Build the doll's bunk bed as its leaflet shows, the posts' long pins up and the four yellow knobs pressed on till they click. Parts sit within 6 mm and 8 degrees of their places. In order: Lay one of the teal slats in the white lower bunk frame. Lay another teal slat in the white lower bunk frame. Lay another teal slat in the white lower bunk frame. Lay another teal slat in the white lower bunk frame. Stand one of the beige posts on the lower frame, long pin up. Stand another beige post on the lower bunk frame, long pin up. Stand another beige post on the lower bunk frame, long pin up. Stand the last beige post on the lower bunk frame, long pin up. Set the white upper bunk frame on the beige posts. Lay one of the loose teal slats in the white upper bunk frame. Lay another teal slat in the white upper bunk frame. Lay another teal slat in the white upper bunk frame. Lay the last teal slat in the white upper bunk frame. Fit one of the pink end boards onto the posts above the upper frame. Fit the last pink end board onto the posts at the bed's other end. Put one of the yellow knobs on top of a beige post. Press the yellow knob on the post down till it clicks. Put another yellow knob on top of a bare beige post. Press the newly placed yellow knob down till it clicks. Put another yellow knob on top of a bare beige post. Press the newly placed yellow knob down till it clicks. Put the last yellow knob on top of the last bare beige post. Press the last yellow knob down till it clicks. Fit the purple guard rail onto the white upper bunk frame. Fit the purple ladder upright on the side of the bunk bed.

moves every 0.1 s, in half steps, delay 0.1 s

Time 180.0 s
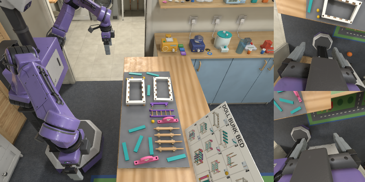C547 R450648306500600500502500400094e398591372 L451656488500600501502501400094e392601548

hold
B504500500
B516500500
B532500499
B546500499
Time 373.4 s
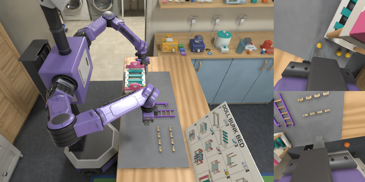C547 R508688369500600500502500400000e437628325 L507722500510594467404500473033e442644570

L502534486
L502532488
L502526490
L502520492
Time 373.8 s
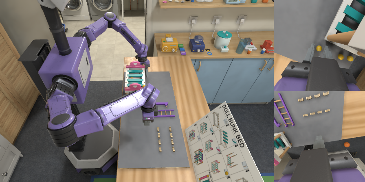C547 R508688369500600500502500400000e437628325 L508727498509594467404500473033e444645569

L502512496
hold
hold
L500500500500500500467
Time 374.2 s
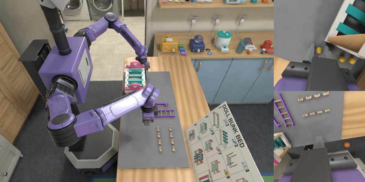C547 R508688369500600500502500400000e437628325 L508728498510594467404500473033e445645568

hold
hold
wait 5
L500488500
L500472502500498500500e488498508
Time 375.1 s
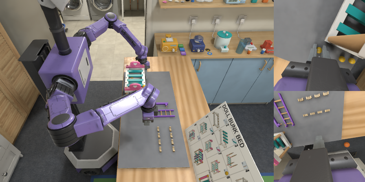C547 R508688369500600500502500400000e437628325 L508728498509594467404500473020e445645568

L500446508500486500500
L498426518500474500500
L499410532500462500500
L499406546500454500500
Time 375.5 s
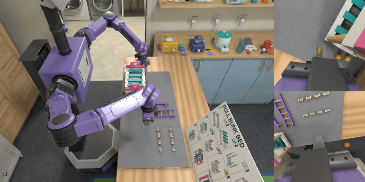C547 R508688369500600500502500400000e437628325 L508718500513594468407501462020e441643571

L499404554500450502500
L497406554500448502500
L497406546500448502500
L499408532500448500500
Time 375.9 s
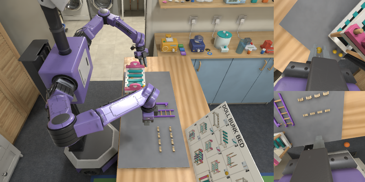C547 R508688369500600500502500400000e437628325 L508703508521594473421500438020e431640575

L498408512500448500500e480484505
L498408494500448500500e496472494
L499408472500448502500e514458484
L499408454500448502500
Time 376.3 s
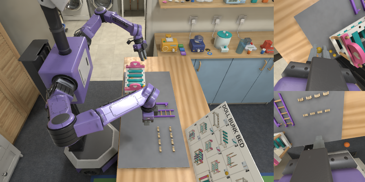C547 R508688369500600500502500400000e437628325 L508689509528594480442500419020e429636575

L498410434500446502500
L498414420500446500500
L498430416500448500500
L498450420500448500500
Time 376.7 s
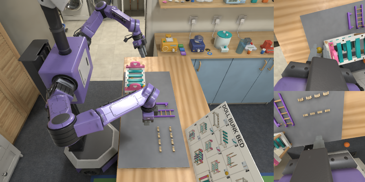C547 R508688369500600500502500400000e437628325 L507675498532594489467500405020e435623568

L500484434498450500500
L501512450498454500500e533456447
L499540470498462500500e529478461
L500552484500470500500e525492475
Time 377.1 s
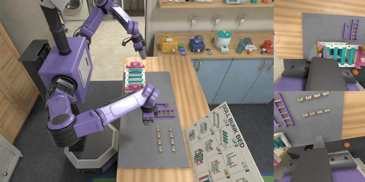C547 R508688369500600500502500400000e437628325 L507675489534594498493500400020e441614558

L498550494500480500500
L498540498
hold
hold
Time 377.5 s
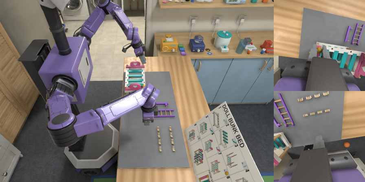C547 R508688369500600500502500400000e437628325 L507682488534594501501500400020e443614556

L500504500
hold
hold
hold
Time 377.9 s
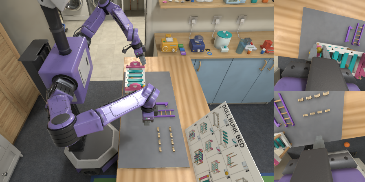C547 R508688369500600500502500400000e437628325 L507682488534594501501500400020e443614556

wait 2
L500504498
L500508498
L500512498
L498514500
L498514500
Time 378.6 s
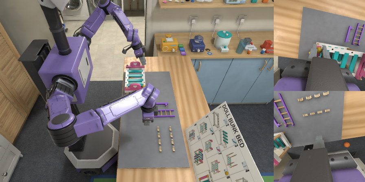C547 R508688369500600500502500400000e437628325 L507684487534594501501500400020e444614556

L498516500
L500516500
L500514500
hold
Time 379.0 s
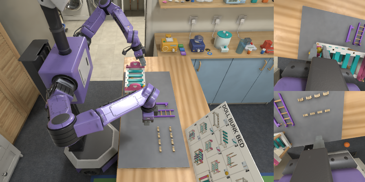C547 R508688369500600500502500400000e437628325 L507686487534594501501500400020e444615556

hold
hold
hold
L502500500
hold
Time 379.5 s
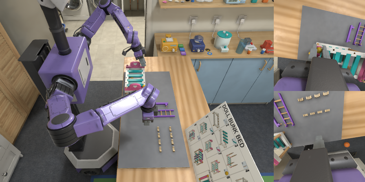C547 R508688369500600500502500400000e437628325 L507686487534594501501500400020e444615556

hold
hold
L500500500
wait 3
L500500500500500500510
L500500500500500500507
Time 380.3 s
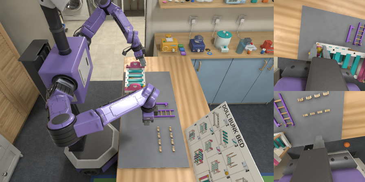C547 R508688369500600500502500400000e437628325 L507686487534594501501500400020e444615556

hold
hold
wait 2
L500496500
L500478500
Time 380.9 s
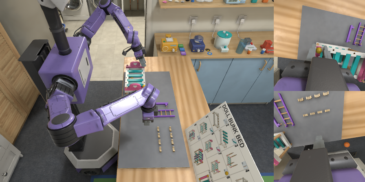C547 R508688369500600500502500400000e437628325 L507686487534594501501500400027e444615556

L500460500
L504462500
L508474500
hold
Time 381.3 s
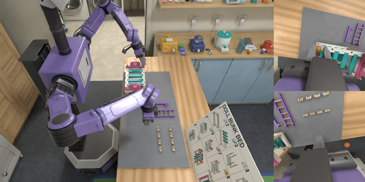C547 R508688369500600500502500400000e437628325 L507681487534594501501500400027e443613556

hold
hold
L500500500500500500473
hold
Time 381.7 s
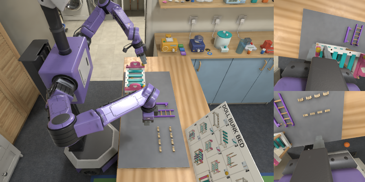C547 R508688369500600500502500400000e437628325 L508680487534594501501500400027e443613555

L500502500
hold
hold
L500506500
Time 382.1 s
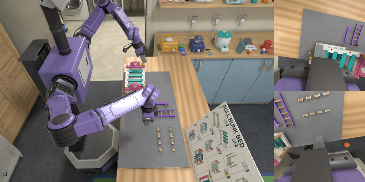C547 R508688369500600500502500400000e437628325 L508681487534594501501500400000e443613555

L500510500
L500514500
L500514502
L498516502
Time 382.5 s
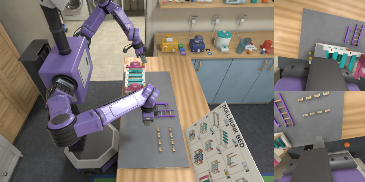C547 R508688369500600500502500400000e437628325 L508682487534594501501500400000e444613555

L500518502
hold
L502514502
L502502502
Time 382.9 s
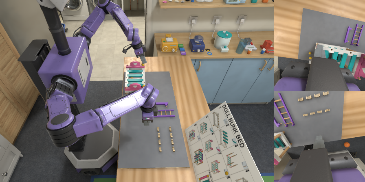C547 R508688369500600500502500400000e437628325 L508682487535594500501500400000e444613555

L502492502e498504504
L502490502
hold
L498492500
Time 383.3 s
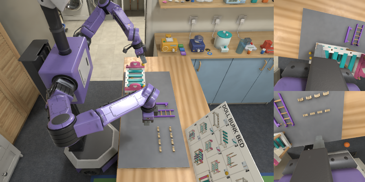C547 R508688369500600500502500400000e437628325 L509681488534594501501500400000e443613555

hold
hold
L500498500500500500528
L500490502
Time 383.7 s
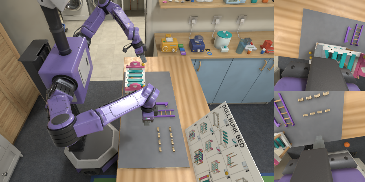C547 R508688369500600500502500400000e437628325 L508680487534594501501500400000e443613556

L498480502498498500500
L494472508492490504500
L488472514486480508500
L483470522478472513500
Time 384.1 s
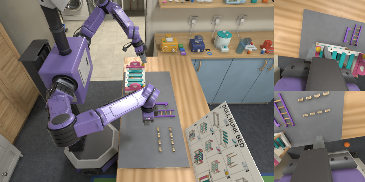C547 R508688369500600500502500400000e437628325 L508678488533594500504498400028e441613557

L479470527474466517500
L477470529472464519500
L475472527474462519500
L475480525474460519500e471516531
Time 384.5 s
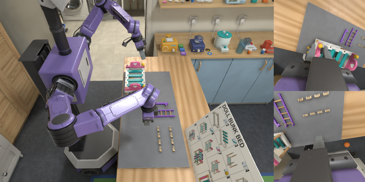C547 R508688369500600500502500400000e437628325 L505673492526596492522486403028e436614561

L473490523474460519500
L471504521477460521500
L471514521477462521500
L468520519477462521500
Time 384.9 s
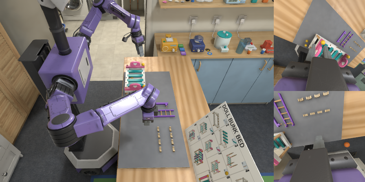C547 R508688369500600500502500400000e437628325 L500672496519597484544477413028e432617566

L468524517477462521500
L466528515477460523500
L466534515477460523500
L466540513479460523500
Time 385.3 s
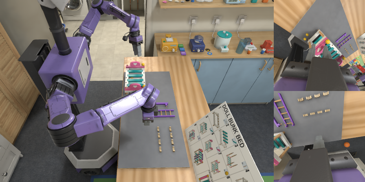C547 R508688369500600500502500400000e437628325 L495675498512596474564473428028e427622571

L464544511479462523500
L464548509479462525500
L464552509479462525500e471558531
L464558507479460525500
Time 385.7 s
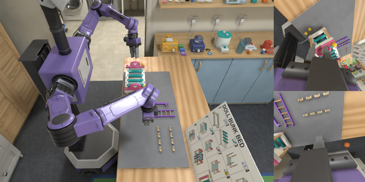C547 R508688369500600500502500400000e437628325 L490682500507593465581474447028e422629575

L464566507481460525500
L462576505481462525500
L462584503481462525500
L462592501481462527500
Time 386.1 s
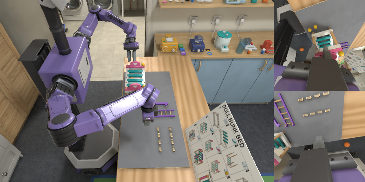C547 R508688369500600500502500400000e437628325 L484693501503590456593481468028e417640579

L462596499481462527500
L464596499483464524500
L468590499485466522500
L472578499486472518500
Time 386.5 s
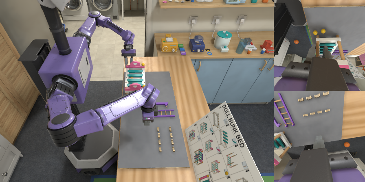C547 R508688369500600500502500400000e437628325 L479708501501585447599492489028e412650581

L478564495490480514500
L488546492494488508500
L494532490
L500518492
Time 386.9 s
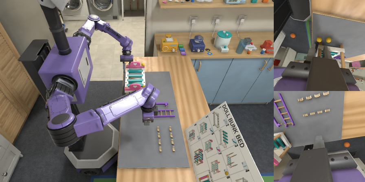C547 R508688369500600500502500400000e437628325 L475718500501582443600499501028e410653582

hold
hold
hold
hold
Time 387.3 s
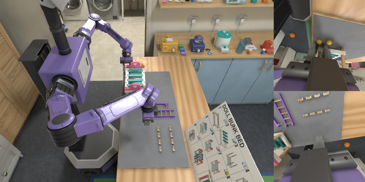C547 R508688369500600500502500400000e437628325 L475719500501582443600500501028e412652581

L500506492
L498514484
L497524476
L499532474
L499534474
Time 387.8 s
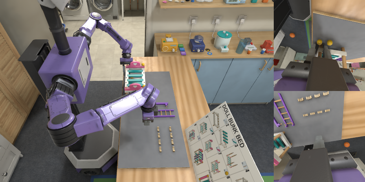C547 R508688369500600500502500400000e437628325 L475722497501582443600500501028e416647581

L501532476
L501526480
L502520484
L500512490500498500500
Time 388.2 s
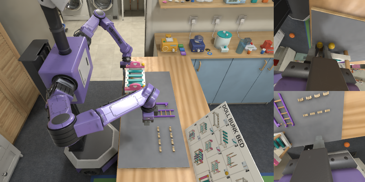C547 R508688369500600500502500400000e437628325 L475726493501582443600500501028e424643578

hold
hold
L500502500498500500472
L500500500
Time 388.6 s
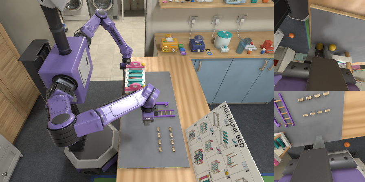C547 R508688369500600500502500400000e437628325 L475728492501582443600500502028e425642578

hold
L500500500500500500500
hold
hold
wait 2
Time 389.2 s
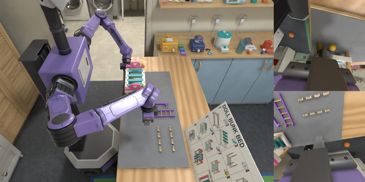C547 R508688369500600500502500400000e437628325 L475728492501582442600500501020e424643578

L500488500e492506502
L500472504500502500500e482508504
L498446516500514500500e464514511
L497426534500526500500
L496410560500540500500
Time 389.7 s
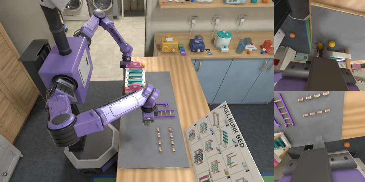C547 R508688369500600500502500400000e437628325 L475721494498582442600500496020e420645580

L496404584500546500500
L495402604500552500500
L495404616500554502500
L495406618500554502500
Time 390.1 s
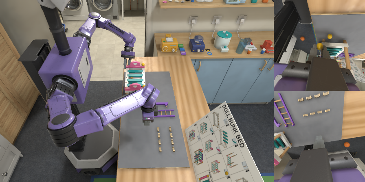C547 R508688369500600500502500400000e437628325 L475706509485582445596499472020e411651581

L495408614500554502500
L497410596500554502500
L498414574500556500500
L499418542502556500500
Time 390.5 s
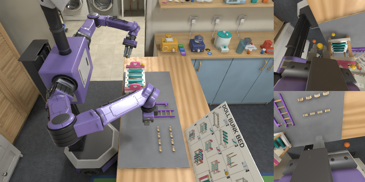C547 R508688369500600500502500400000e437628325 L474693525469582451584499446020e412647581

L500422512502554500500
L501426476502554500500e559406468
L503432446500552500500e569408458
L502438412500552502500e579408446
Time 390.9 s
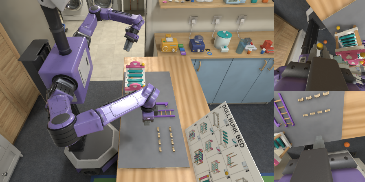C547 R508688369500600500502500400000e437628325 L474681524457582463565500424020e421633577

L503444388498552502500e586410434
L505446372498552500500e590416422
L504452366498550500500e590424412
L503466372498550500500e588438408
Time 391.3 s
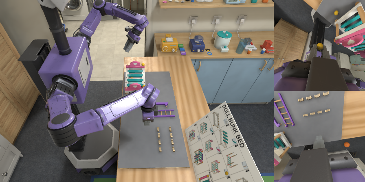C547 R508688369500600500502500400000e437628325 L475672506448582477541500409020e435619566

L503484384498550500500e582456410
L502510408498548500500e574478420
L502534432498546500500e566498436
L501552458498538498500
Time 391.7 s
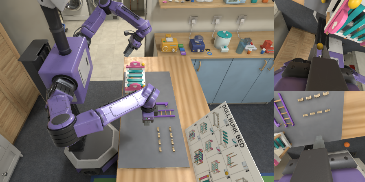C547 R508688369500600500502500400000e437628325 L476672490443582492515501401020e447613552

L501560478498530498500
L502554492
L500540498
L500524500500504500500
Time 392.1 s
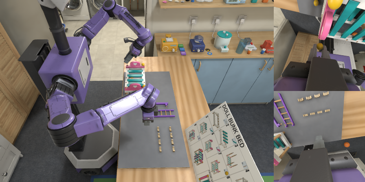C547 R508688369500600500502500400000e437628325 L476680487443582499502500400020e452616549

hold
hold
hold
hold
hold
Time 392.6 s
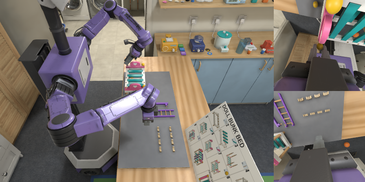C547 R508688369500600500502500400000e437628325 L476682487442582499501500400020e453617548

hold
L498502500
L498504498
L496508498
L498510500
L498512500
L500514500
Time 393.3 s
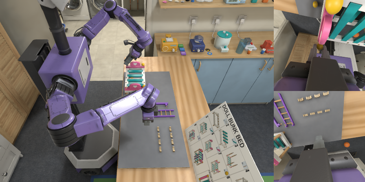C547 R508688369500600500502500400000e437628325 L475683487442582499501500400020e453617549

L500514500
L500514500
L500512500
hold
